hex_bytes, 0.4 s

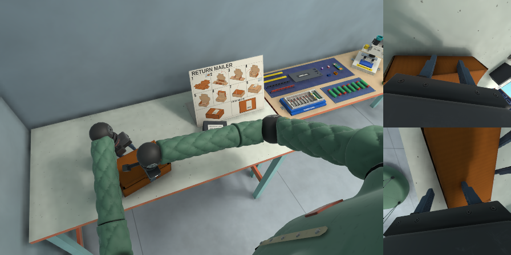R -150 918 483, -14 97 20, -55 -25 80, 67. L -254 956 596, 34 93 16, 76 -37 53, 50. Base. Camera 1007, 3 78 62, 100 -4 0

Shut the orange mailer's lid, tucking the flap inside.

7FF7D78CD8537F77FE65F8008008008008008008B1800800800
